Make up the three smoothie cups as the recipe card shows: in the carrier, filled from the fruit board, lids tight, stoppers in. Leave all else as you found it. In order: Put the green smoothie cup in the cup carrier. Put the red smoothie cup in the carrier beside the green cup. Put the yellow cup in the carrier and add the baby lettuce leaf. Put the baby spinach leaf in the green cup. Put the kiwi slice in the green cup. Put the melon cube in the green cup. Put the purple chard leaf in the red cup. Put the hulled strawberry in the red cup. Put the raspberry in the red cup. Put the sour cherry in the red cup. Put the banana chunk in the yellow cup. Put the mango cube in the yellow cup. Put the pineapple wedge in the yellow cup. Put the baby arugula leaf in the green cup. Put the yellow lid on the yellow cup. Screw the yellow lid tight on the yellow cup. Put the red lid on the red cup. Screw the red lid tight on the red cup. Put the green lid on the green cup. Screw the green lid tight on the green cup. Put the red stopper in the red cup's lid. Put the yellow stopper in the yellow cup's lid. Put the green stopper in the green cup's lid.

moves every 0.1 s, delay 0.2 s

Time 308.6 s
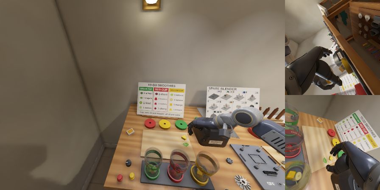C530 R574614345500600499441501581041t515519625i523575625m507575626r490540565l478540558e627573258 L571635287508518598400500508096t515512623i521394624m504394625r487393622l473398604e469636266

R500539533501512500500e489515523
R499538519501510499500l501500501e492515513
R499532506501507499500e496515503
R499519500501504500500e498510500
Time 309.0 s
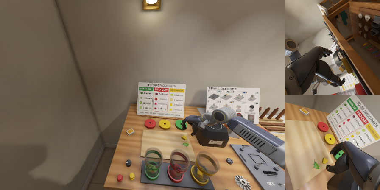C530 R574627359499600499453501589041t515519625i523575625m507575626r490541566l479540559e622578268 L571636287508518598400500508096t515512623i521394624m504394625r487393622l473398604e469636265

hold
hold
hold
R500514499
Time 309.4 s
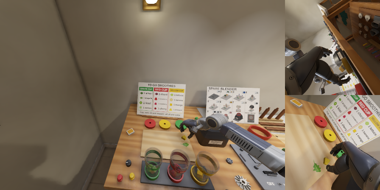C530 R574634360499600499458500591041t515519625i523575625m507575626r490541566l479540560e622580268 L571635287508517598400500508096t515512623i521394624m504394625r487393622l473398604e469636265

R500527500t500506499i500496500m500495499
R500526500t500514499i500488500m500487499
R500519499m500487500
R500509499t500511500i500488500m500488500
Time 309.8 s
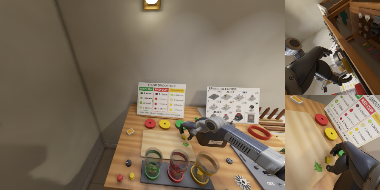C530 R574642361499600499458500591036t515521625i523573625m507572625r490541566l479540560e621585268 L571636287508518598400500508096t515512623i521394624m504394625r487393622l473398604e469636265

Rt500499500i500499500m499500500
Rt500502499i500499499m499500498r500500498l500500498
R499501499i500501499r500500497
Rt501508498i500496499m500496499l500500497
